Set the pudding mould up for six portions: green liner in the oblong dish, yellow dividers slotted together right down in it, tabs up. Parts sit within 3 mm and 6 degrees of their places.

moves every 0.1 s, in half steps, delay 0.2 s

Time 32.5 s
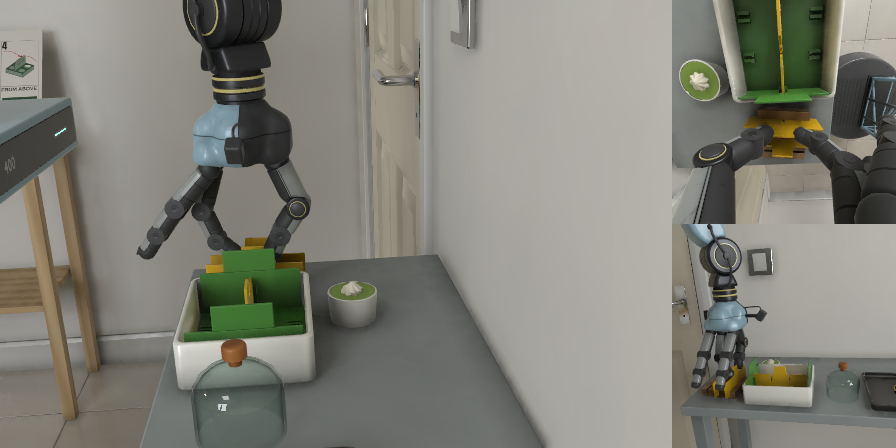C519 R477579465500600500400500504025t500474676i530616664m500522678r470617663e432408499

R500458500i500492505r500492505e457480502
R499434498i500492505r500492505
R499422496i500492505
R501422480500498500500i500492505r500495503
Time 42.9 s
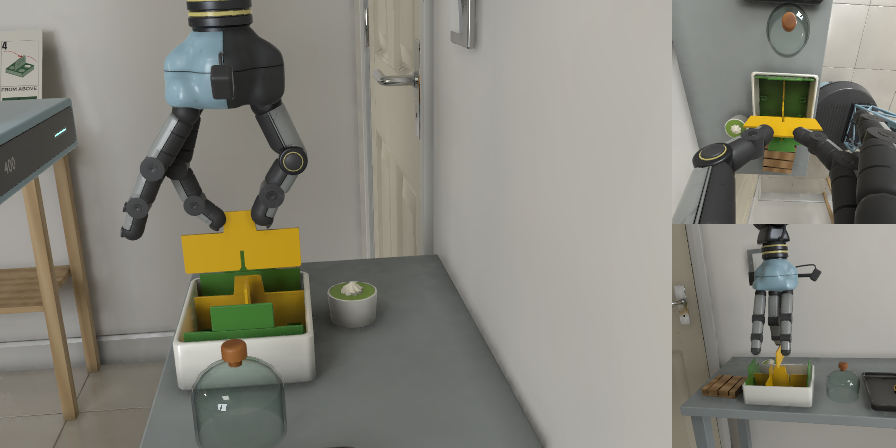C519 R478557429500600499400500494024t500474676i530599675m500522678r470608670e424404489

hold
hold
hold
hold
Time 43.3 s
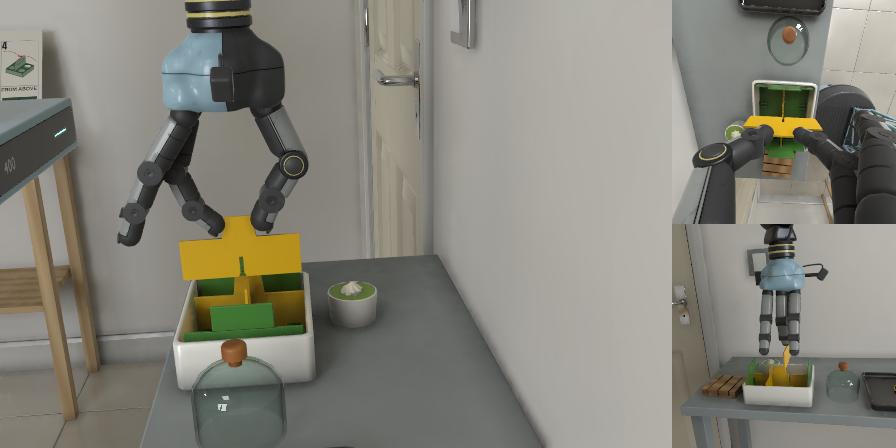C519 R479557427500600499400500493024t500474676i530599675m500522678r470608670e425405488

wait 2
R499514498501500502500
R500530497
R503542497
R502542499
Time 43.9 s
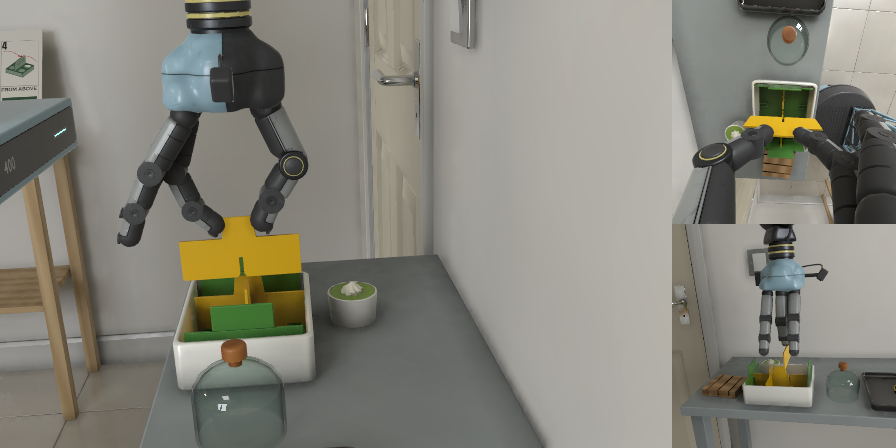C519 R478559427499600499400499493024t500474676i530599675m500522678r470608670e427406488

R498534501502500499500
R500526500
R500522500
R500524500
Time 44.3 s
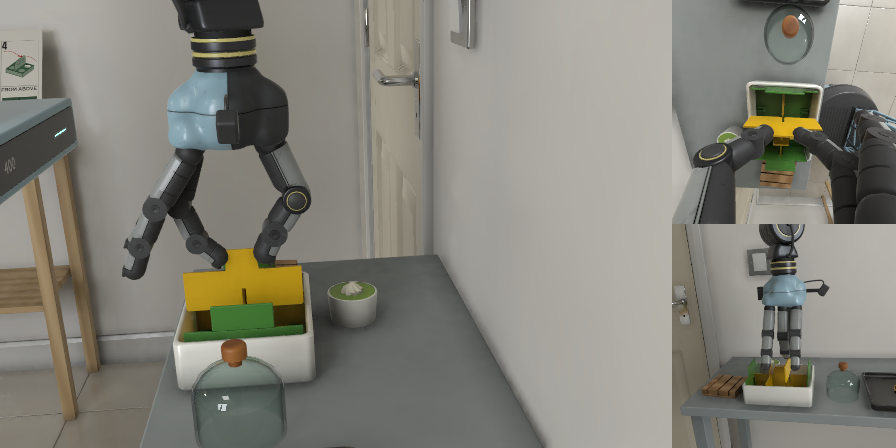C519 R479567427499600500400499493024t500474676i530599675m500522678r470608670e433409485

R500526500
R500528500
R500528500
R500526500
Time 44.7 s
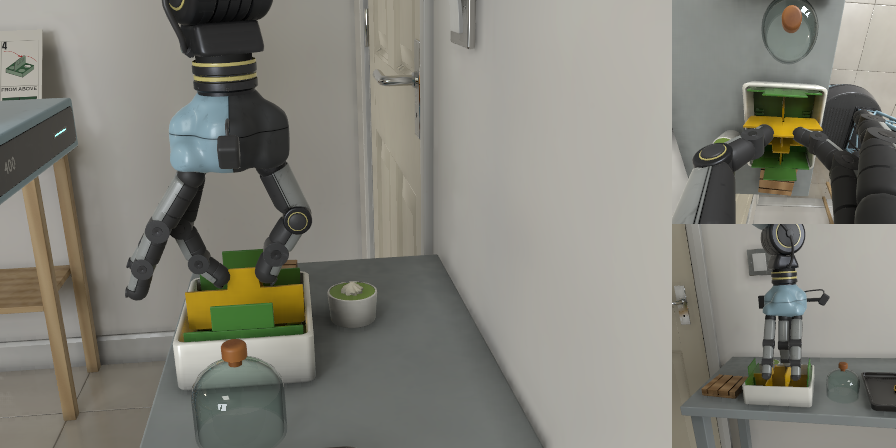C519 R479573427499600500400499493024t500474676i530599675m500522678r470608670e437412484

R500520500
R501514502
R500508500
hold
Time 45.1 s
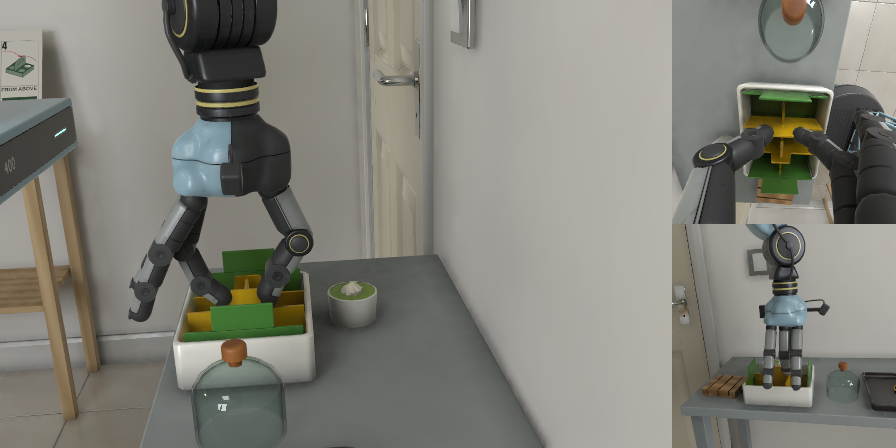C519 R479578427499600500400499493024t500474676i530599675m500522678r470608670e440414482

hold
hold
Rt500494500m500503500
Rt500495499m500503499
hold
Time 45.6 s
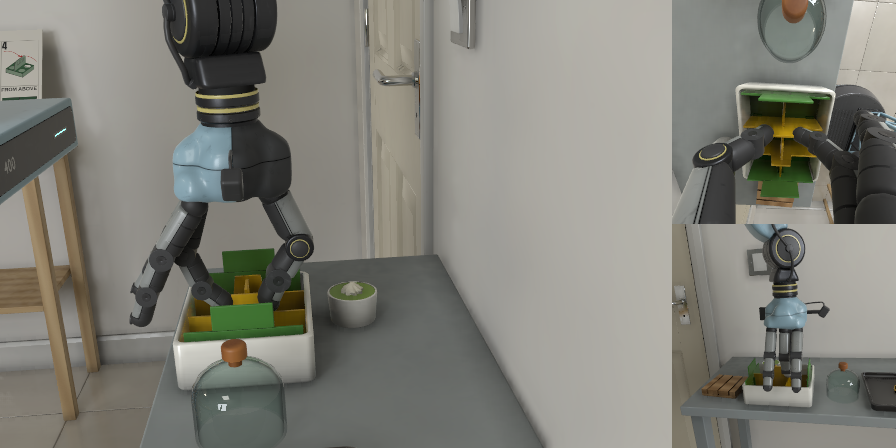C519 R479578427500600500400499493024t500474676i530599675m500522678r470608670e441414482

Rt500495500m500503500
Rt500497501m500505501
Rm500505501
Rm500504500
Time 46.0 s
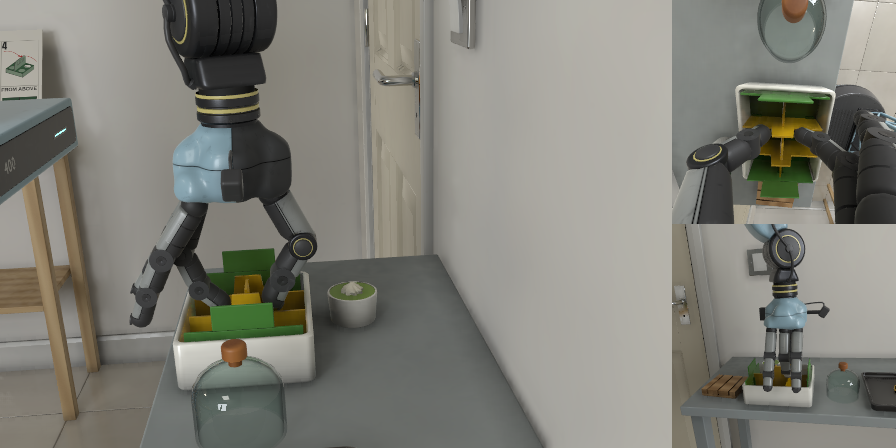C519 R479578427500600500400499493034t500468675i530599675m500525677r470608670e441414482

hold
hold
Rm500501500
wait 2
R500484500
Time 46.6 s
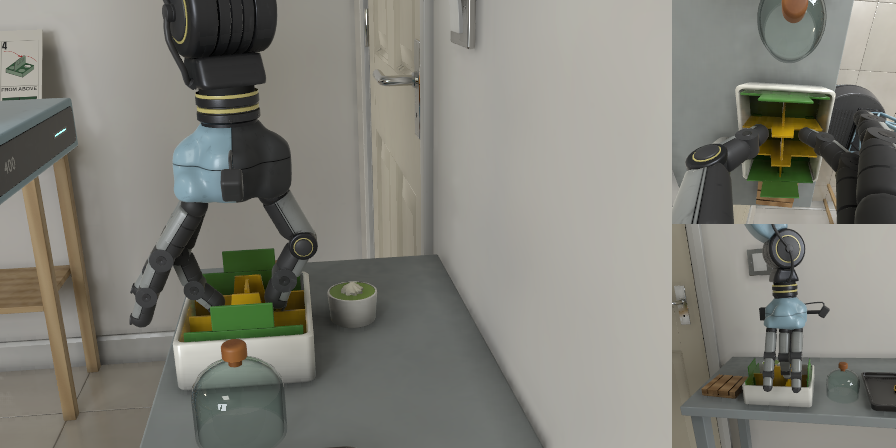C519 R479578427500600500400499493040t500467676i530599675m500530678r470608670e441414482

R500466500
R500446500
R498434501
R500426500
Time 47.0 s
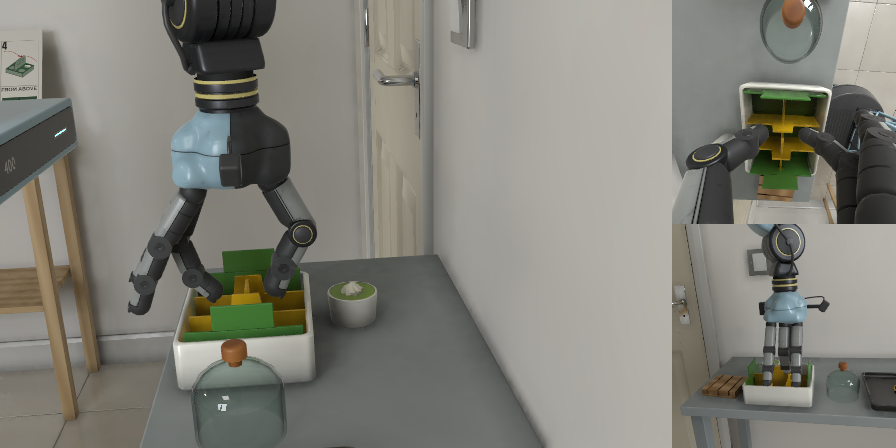C519 R479572427500600500400500493040t500467676i530599675m500530678r470608670e436411484

R500424500
R499434498
R499448498
R500464500
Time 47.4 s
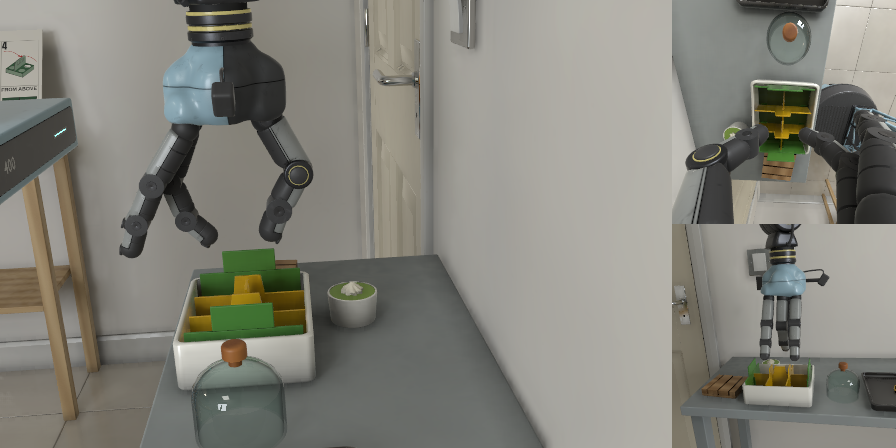C519 R479557427500600500400500493040t500467676i530599675m500530678r470608670e425405488

R500476500
R501488502
hold
hold
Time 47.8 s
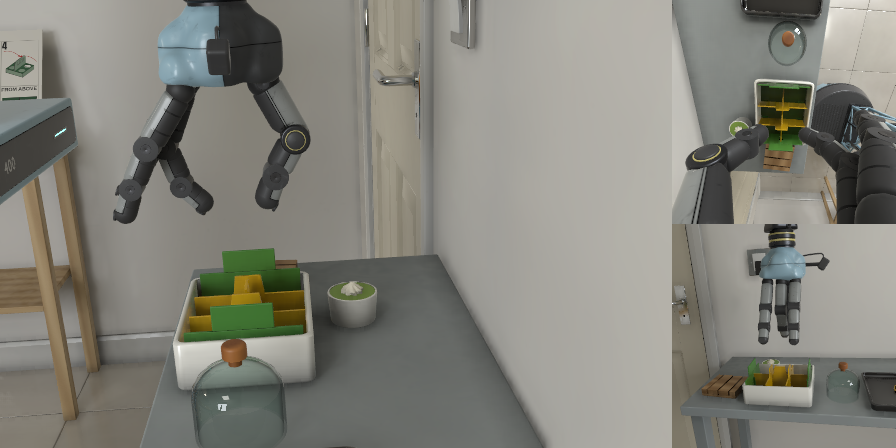C519 R479551427500600500400500493040t500467676i530599675m500530678r470608670e420403489

hold
hold
hold
hold
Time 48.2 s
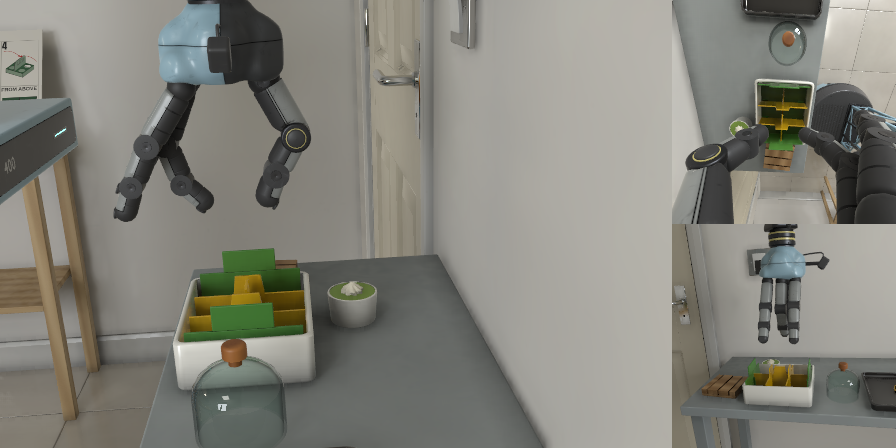C519 R479551427500600500400500493040t500467676i530599675m500530678r470608670e421403489

hold
hold
hold
hold
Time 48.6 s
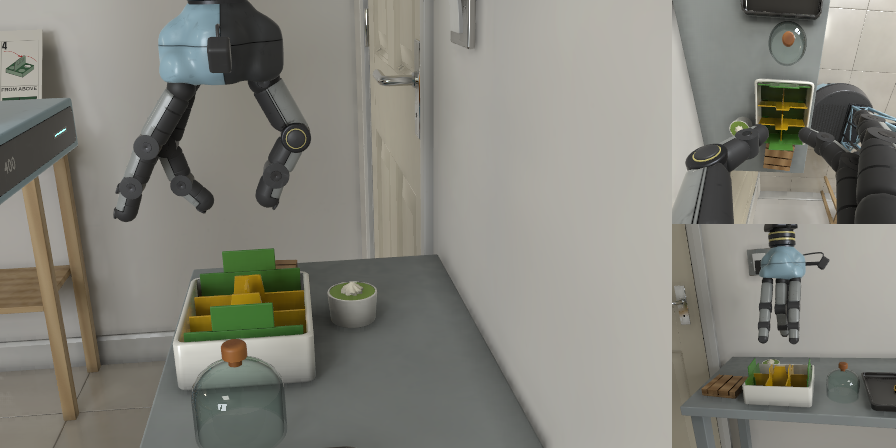C519 R479551427500600500400500493040t500467676i530599675m500530678r470608670e421403489

hold
hold
hold
hold
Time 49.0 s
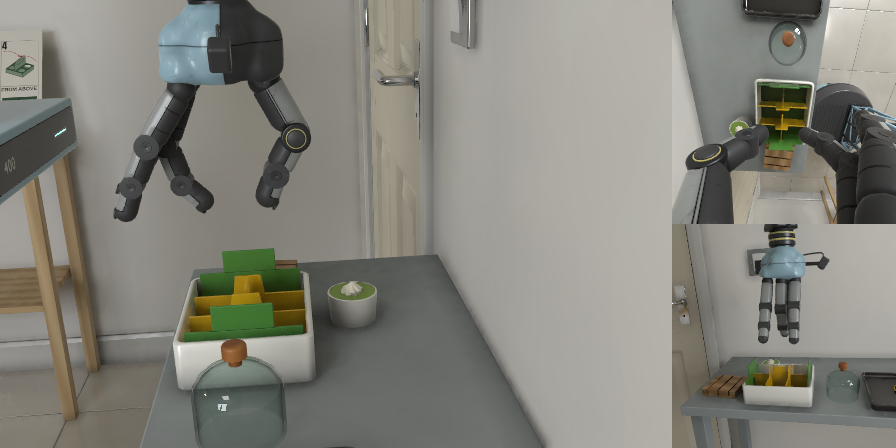C519 R479551427500600500400500493040t500467676i530599675m500530678r470608670e421403489

done
